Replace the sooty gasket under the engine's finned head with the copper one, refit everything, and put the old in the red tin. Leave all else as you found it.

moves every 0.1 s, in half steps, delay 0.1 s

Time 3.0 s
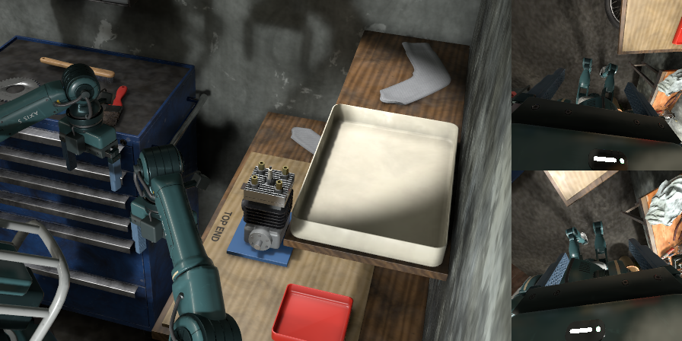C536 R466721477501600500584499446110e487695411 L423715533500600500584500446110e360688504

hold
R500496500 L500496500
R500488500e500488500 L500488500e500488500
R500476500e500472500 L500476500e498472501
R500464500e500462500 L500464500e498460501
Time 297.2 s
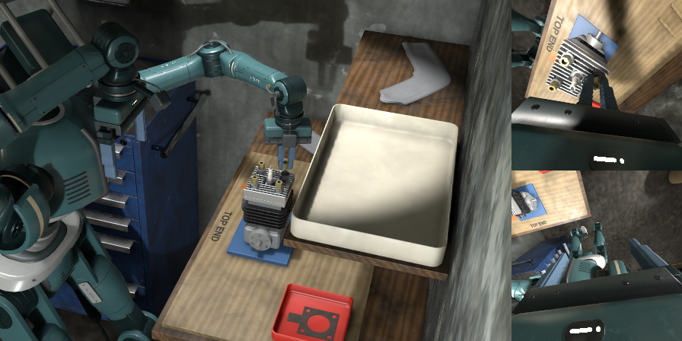C536 R448681503500600499470499405110e390654465 L527754597500600500600500507013e481710655

hold
L501504502
L501510502
L500514500
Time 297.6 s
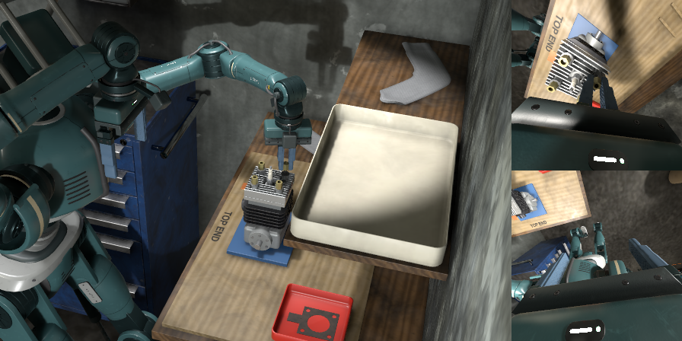C536 R448681503500600499470499405110e390654465 L527755597500600500600500507013e481710655

L500512500
L500508500
hold
hold
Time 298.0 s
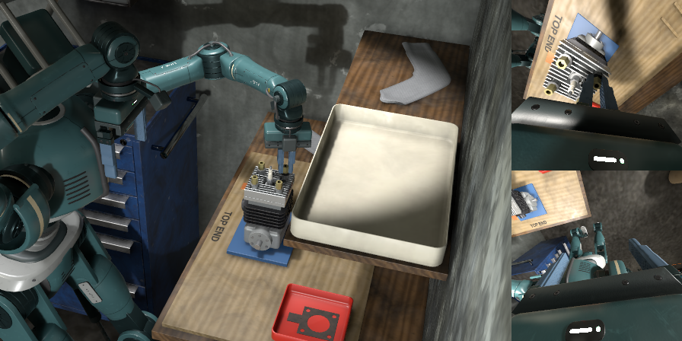C536 R448681503500600499470499405110e390654465 L527756597500600500600500507013e481711655

L500502500500544500500
L499502498500588500500
L499502498500602500500e501498498
L499502498499606498500
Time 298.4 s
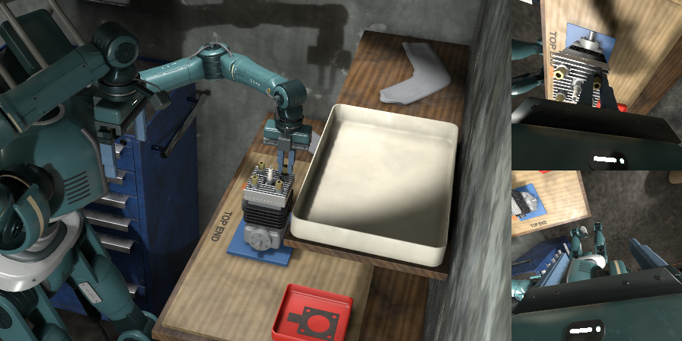C536 R448681503500600499470499405110e390654465 L527757597500600500594500466013e481711655

L499502498499606498500
L498502501499606498500
L498502501499606498500
L498502501499606498500
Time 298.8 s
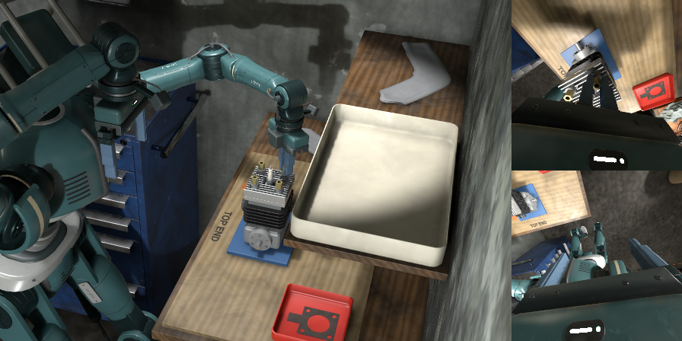C536 R448681503500600499470499405110e390654465 L527757597499600500542500409013e481712655

L498502501499606498500e500498500
L498502501499604498500
L498502501499604498500
L498502501499592498510
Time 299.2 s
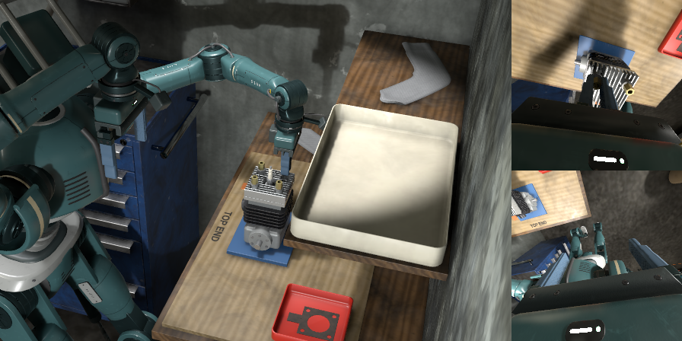C536 R448681503500600499470499405110e390655465 L527757597499600500465500406013e481712655

L499502502499526498509
L501500502499452498500
L500498500500418500500
L499498498500412500500e497492503
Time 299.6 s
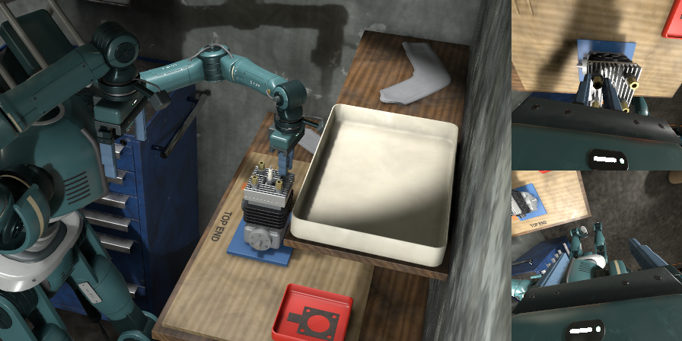C536 R448681503500600499470499405110e390655465 L527757597500600500463500407022e481713655

L500498500498412501500
L500498500498412501500
L500498500500412500500
L500500500500424500478
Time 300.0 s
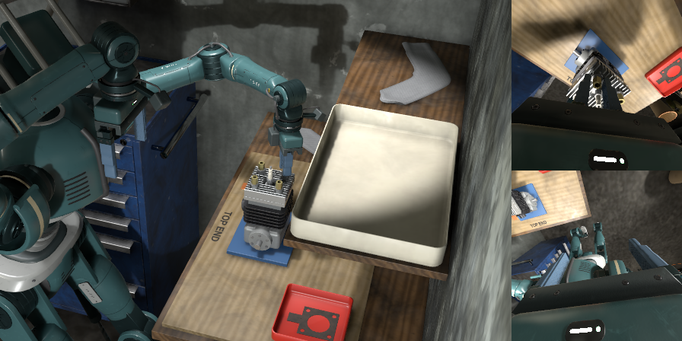C536 R448681503500600499470499405110e390655465 L527756597500600500529500404022e481712655

L500500500500486500500
L500500500500552500500
L500500500500584500500
L500500500500590500500e500498500
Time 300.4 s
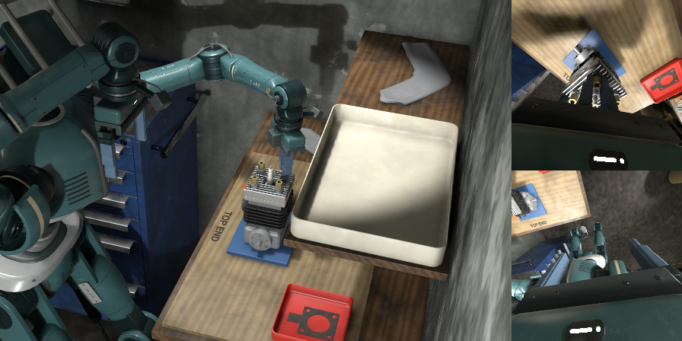C536 R448681503500600499470499405110e390655465 L527756597500600500524500403013e481712655

L500500500500588500500
L500500500499588498500
L500500500499588498500
L500500500499574498510
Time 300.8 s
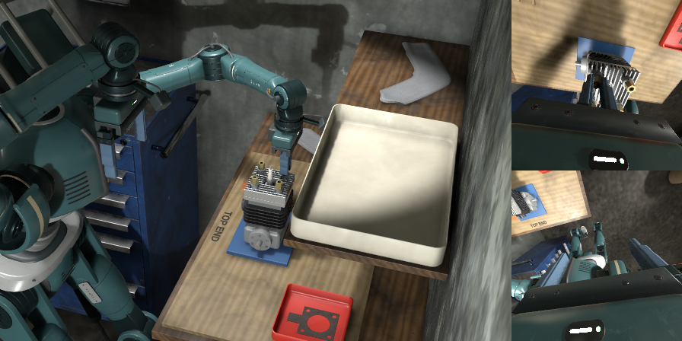C536 R448681503500600499470499405110e390654465 L527756597500600500459500409013e481712655

L500500500500506500509
L501500502500434500500
L500500500500402500500e497490503
L500500500500396500500
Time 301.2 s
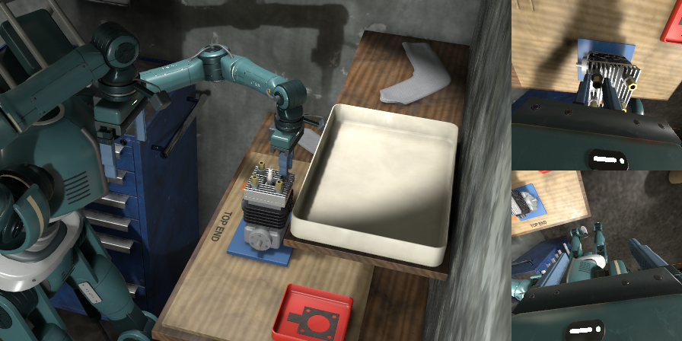C536 R448681503500600499470499405110e390654465 L527757597500600500470500405022e481713655

L500498500498396501500
L500500500498396501500
L500500500500394500500
L500500500501394502500
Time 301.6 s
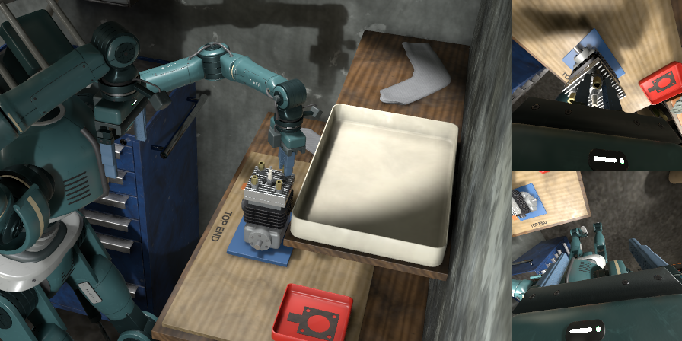C536 R448681503500600499470499405110e390655465 L527756597500600500546500411022e481711655

L500500500499396502500
L500500500498394501500e497490503
L500500500500394500500
L500500500500410500478
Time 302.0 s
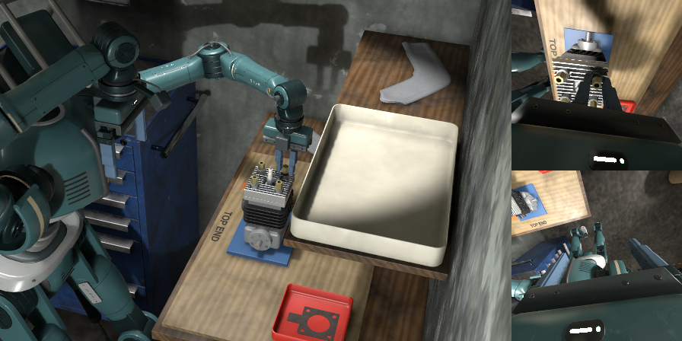C536 R448681503500600499470499405110e390655465 L527756597500600500596500470022e481711655

L500500500500482500500
L500500500500560500500
L500500500500598500500
L500500500499606498500
